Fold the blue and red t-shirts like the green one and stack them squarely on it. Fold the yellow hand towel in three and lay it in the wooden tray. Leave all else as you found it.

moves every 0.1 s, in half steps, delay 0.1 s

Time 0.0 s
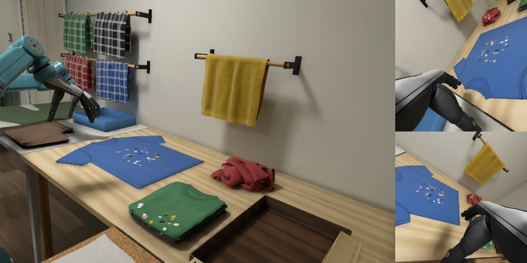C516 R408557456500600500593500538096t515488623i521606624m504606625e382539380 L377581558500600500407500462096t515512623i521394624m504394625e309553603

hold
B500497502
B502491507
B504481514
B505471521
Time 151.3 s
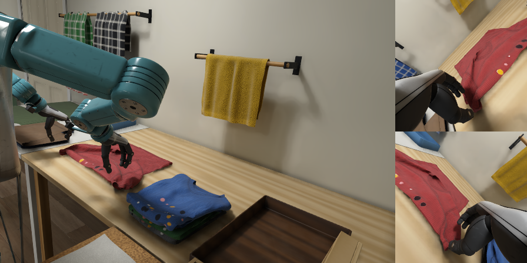C516 R445594452502600503554497584042t515519624i522575625m504575625e478518381 L370594512503600502427504432041t515481625i521425625m504425625e289523527

hold
hold
R500502500
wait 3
R519490528500502500500 L528488525498498501500e524486511
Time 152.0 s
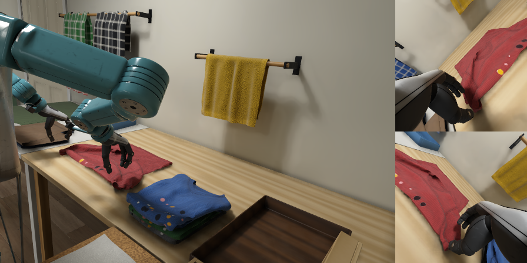C516 R445594452502600503554497584042t515519624i522575625m504575625e478518381 L370594512503600503427504431041t515481625i521425625m504425625e289523527

R536480556498504501500 L556478548499496502500e545480518
R544478568497504503500 L568478557499494502500e551482518
R541480567499506502500 L564482553499494502500e550486514
R540484563498506501500 L560484553498496501500e549488510
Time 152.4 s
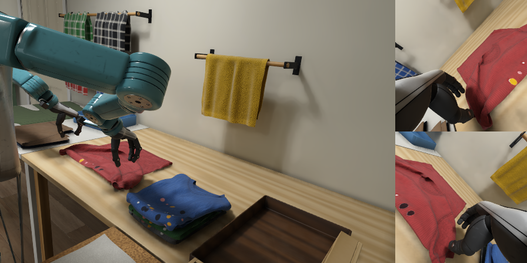C516 R451591462501600501556498583042t515519624i522575625m504575625e478515386 L380591520501600502429502430041t515481625i521425625m504425625e297520530

R538488562498506501500 L559486551498496501500
R537492560 L557492550498496501500
R536494556500506500500 L556494546500496500500
R533496553500506500500e493494540 L551496545500496500500
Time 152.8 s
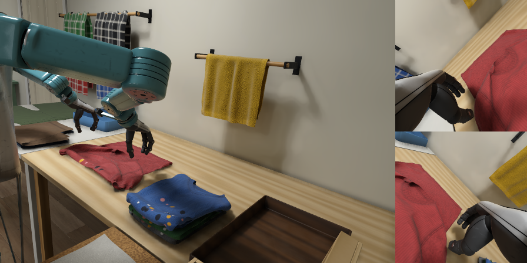C516 R459588475500600500559500580042t515519624i522575625m504575625e478513395 L392588531500600500431500427041t515481625i521425625m504425625e307518532

R531498553500506500500e491494540 L551498543500496500500
R531504553500508500500e489500541 L548504542500496500500
R530510551500508500500e486506542 L548510542502496499500
R530516551502508499500e484510543 L549516544502496499500
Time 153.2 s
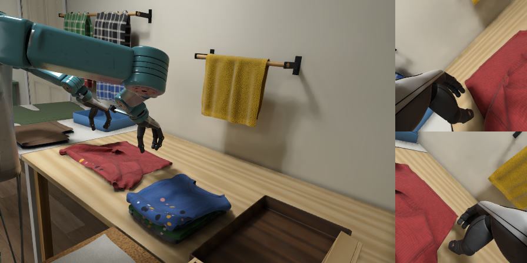C516 R466588486500600500563501577042t515519624i522575625m504575625e476512404 L403588540500600499434499425041t515481625i521425625m504425625e317518531

R531520553502510499500 L551522543500496500500
R530528551500510500500 L548530542500496500500
R528532550500510500500 L545532538
R524532543502508499500 L540532534501498498500
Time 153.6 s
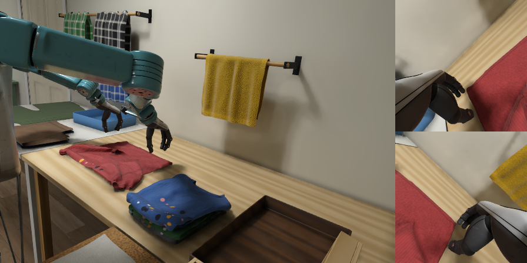C516 R473592497499600500568501573042t515519624i522575625m504575625e472515414 L414593549499600499436499423041t515481625i521425625m504425625e328521529

R519532536501506498500 L532532530501498498500
R516532526501506498500 L523530522502498499500
R510530518 L517528516e533510484
R505524509500502500500 L509526508
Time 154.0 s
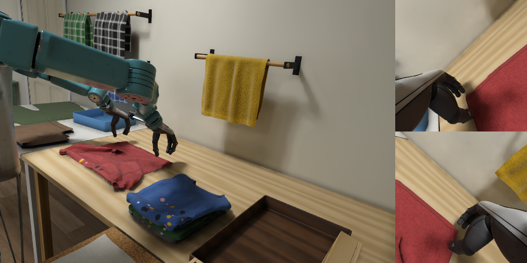C516 R477600505500600500572500569042t515519624i522575625m504576625e466521422 L421599555500600500437500422041t515481625i521425625m504425625e338525524

R501522502 L503522503
R500520500 L501522502
R500520500 L501520502
R500522500 L500520500
